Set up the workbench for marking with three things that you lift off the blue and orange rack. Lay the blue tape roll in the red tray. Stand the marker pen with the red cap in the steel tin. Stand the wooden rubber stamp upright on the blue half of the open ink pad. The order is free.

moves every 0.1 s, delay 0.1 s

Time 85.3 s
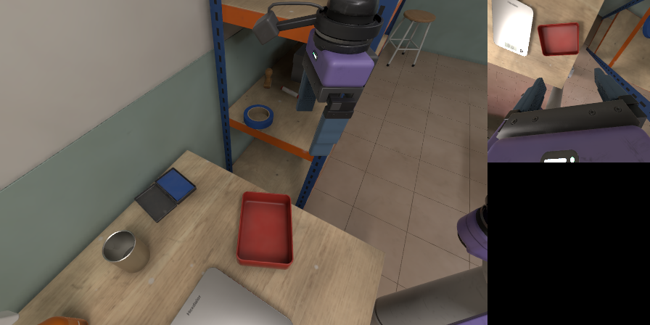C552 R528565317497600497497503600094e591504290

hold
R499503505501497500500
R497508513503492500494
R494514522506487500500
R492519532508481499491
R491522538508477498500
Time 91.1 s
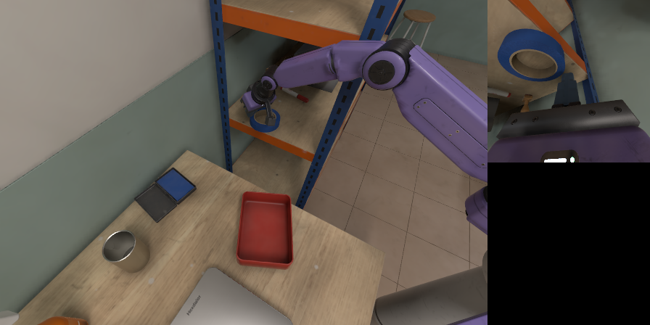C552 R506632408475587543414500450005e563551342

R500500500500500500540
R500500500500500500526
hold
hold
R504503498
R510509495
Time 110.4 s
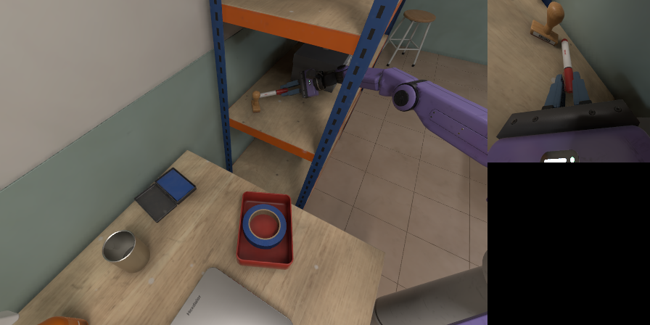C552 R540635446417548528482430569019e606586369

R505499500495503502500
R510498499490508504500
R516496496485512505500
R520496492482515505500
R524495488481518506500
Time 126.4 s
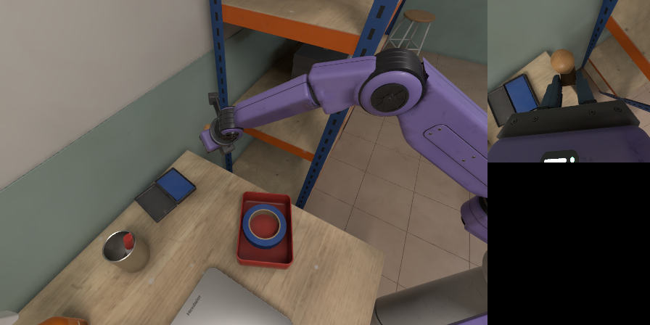C552 R478625361471583548584498554029e549543316

R474497450500488502500
R475498452500488502500
R478499458500489502500
R482499466501490502500
R487500476501492501500
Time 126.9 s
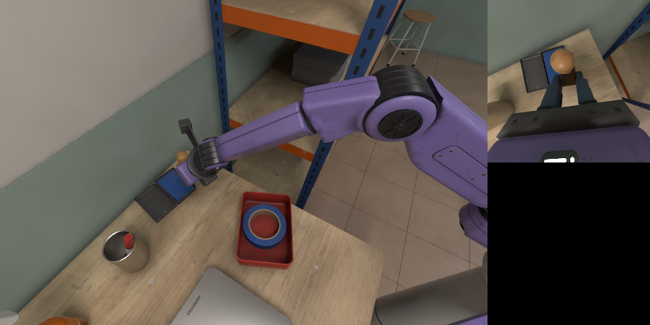C552 R464624336459582541571500570029e544542303

R491501486501494501500
R496501495
R499501498500499500500
R500500500
hold
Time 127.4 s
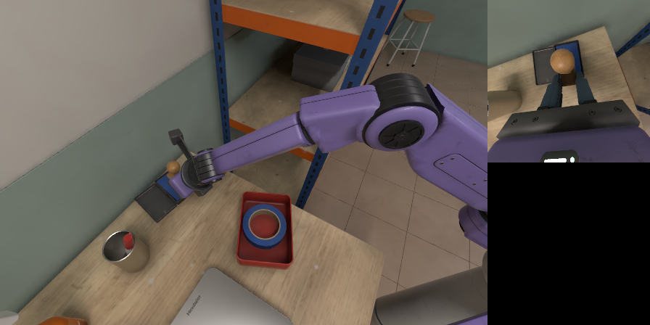C552 R461625331456581538565500576029e543542300

R499501502
R493506506
R486512511
R483519513
R485523512
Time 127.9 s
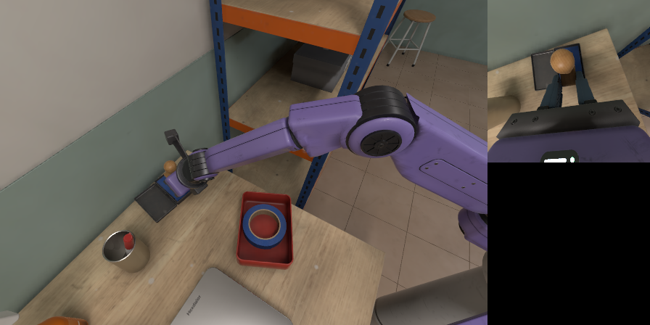C552 R457628334456581538566500575029e540547301

R490523507
R496519504
R499514501
R500510500500499500523
R500505500
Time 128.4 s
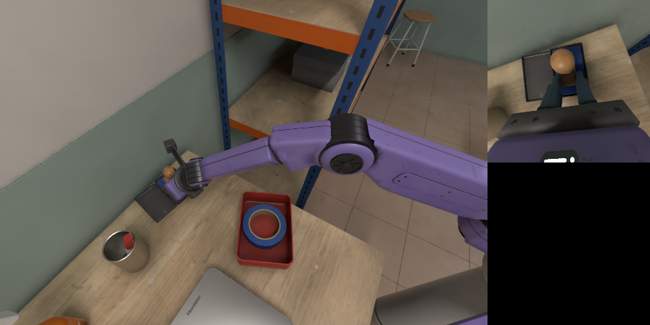C552 R454639337456581538565500576029e536558303

R500502500
hold
hold
hold
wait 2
R504489496
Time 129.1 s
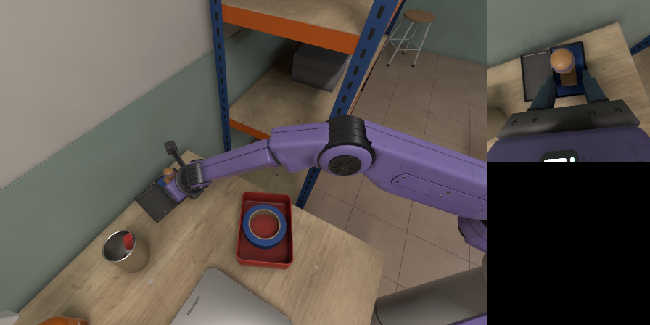C552 R454640337455581538565500576052e536559303

R509478492500500500514
R513470489
R515466488500501500540
R517466486500501500540
R519471485500500500522
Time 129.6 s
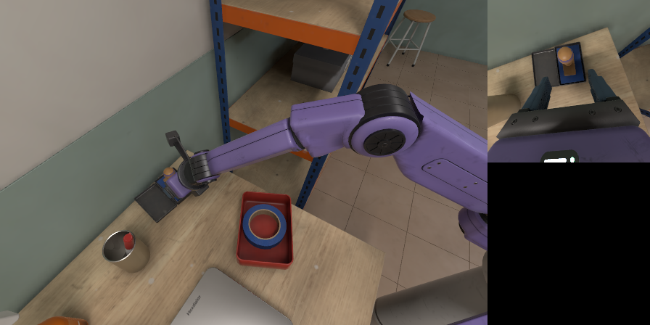C552 R459625331455581538565500576087e541546300

R516479487
R511487490
R506494495
hold
hold
